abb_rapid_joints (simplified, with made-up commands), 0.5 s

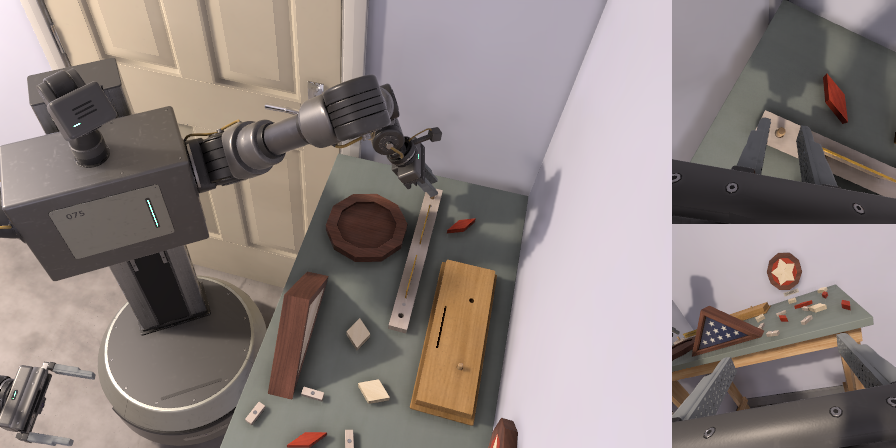R joints 26 49 -17 135 -40 -5 -99, 468 -139 104, 46 89 -7, 88 -46 -11, 110. L joints 142 31 85 131 52 -18 -15, 180 715 65, 24 54 -81, 91 -41 0, 30. Torso joints 609. Base. Camera 1008 168 1232, -55 20 -81, 34 94 0
T_ROB_R: MoveAbsJ [25.7,48.5,-17.0,135.4,-39.7,-4.6,-98.7], v10, fine, tool0;
T_ROB_R: g_MoveTo 110.0;
T_ROB_L: MoveAbsJ [141.9,30.6,85.0,130.6,51.7,-18.1,-14.9], v10, fine, tool0;
T_ROB_L: g_MoveTo 30.0;
Set_torso [609.5];
Set_base [0.0,0.0,0.0];

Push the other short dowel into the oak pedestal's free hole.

T_ROB_R: MoveAbsJ [25.8,48.4,-17.1,135.4,-39.8,-4.7,-98.7], v10, fine, tool0;
T_ROB_L: MoveAbsJ [139.7,33.6,88.2,129.1,51.0,-21.5,-14.0], v50, fine, tool0;
